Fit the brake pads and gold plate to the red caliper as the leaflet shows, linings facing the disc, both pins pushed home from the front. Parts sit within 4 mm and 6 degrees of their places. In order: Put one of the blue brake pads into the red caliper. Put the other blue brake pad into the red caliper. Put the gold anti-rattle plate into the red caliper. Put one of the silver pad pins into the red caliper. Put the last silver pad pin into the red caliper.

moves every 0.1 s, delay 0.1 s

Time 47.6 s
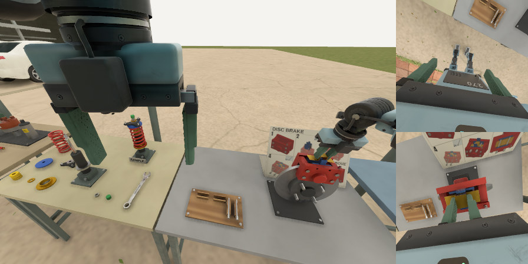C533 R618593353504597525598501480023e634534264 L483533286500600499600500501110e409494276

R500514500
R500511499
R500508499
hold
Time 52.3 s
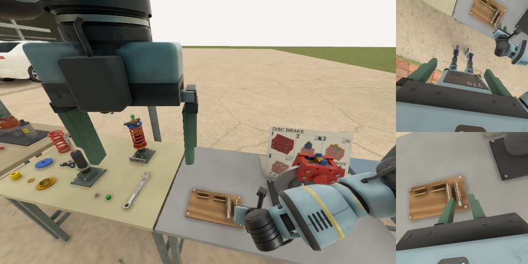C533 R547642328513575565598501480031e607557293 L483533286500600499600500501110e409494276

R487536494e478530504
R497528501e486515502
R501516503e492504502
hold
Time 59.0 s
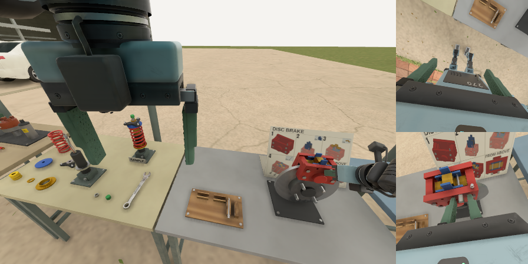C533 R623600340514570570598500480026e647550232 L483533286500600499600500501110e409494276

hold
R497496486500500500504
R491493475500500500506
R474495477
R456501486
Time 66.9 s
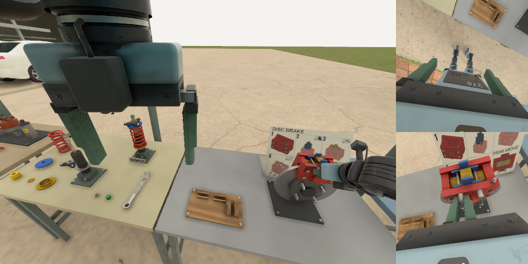C532 R612600341514571569598501480011e646547240 L483533286500600499600500501110e409494276

hold
R501500501501501500515
hold
hold
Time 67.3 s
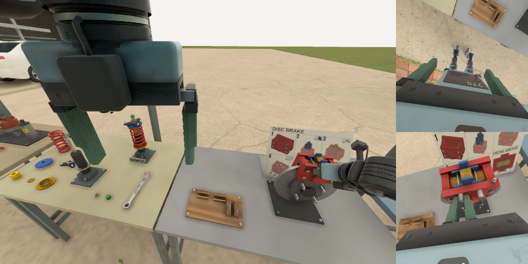C532 R613600342514570570598501479020e646547240 L483533286500600499600500501110e409494276

hold
hold
hold
R498497491
R496492482499500500512
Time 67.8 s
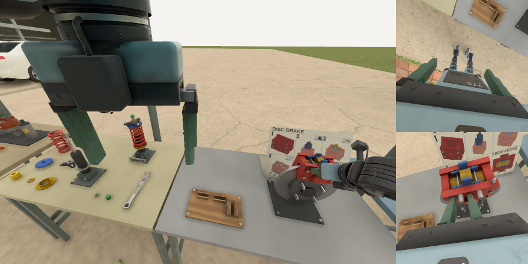C533 R613600341515570570598501479026e646547240 L483533286500600499600500501110e409494276

R495481476
R495472474500500500525
R495467474
R496467477500500500508
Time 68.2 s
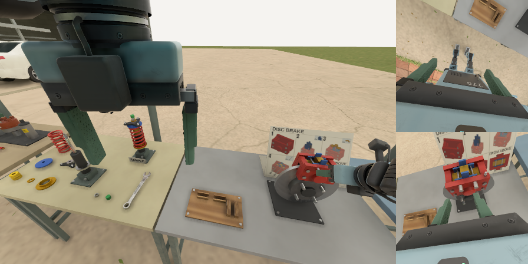C532 R610590330515570570598501479053e647549231 L483533286500600499600500501110e409494276

R497473482
R498482488
R498491494
hold
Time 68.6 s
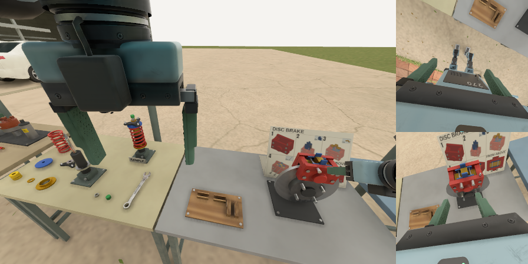C532 R609580323515570570598501479060e648551225 L483533286500600499600500501110e409494276

hold
hold
hold
hold
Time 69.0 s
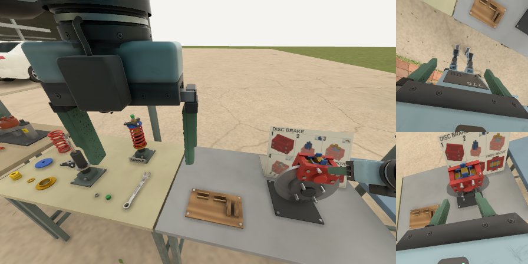C533 R609580323515570570598501479060e648551225 L483533286500600499600500501110e409494276

hold
hold
hold
hold
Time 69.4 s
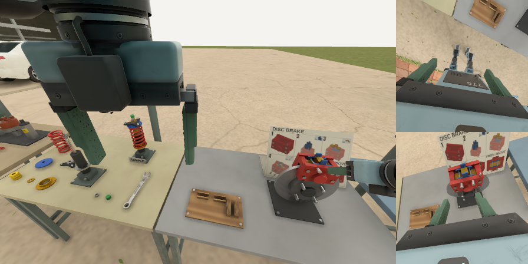C533 R609580323515570570598501479060e648551225 L483533286500600499600500501110e409494276

done
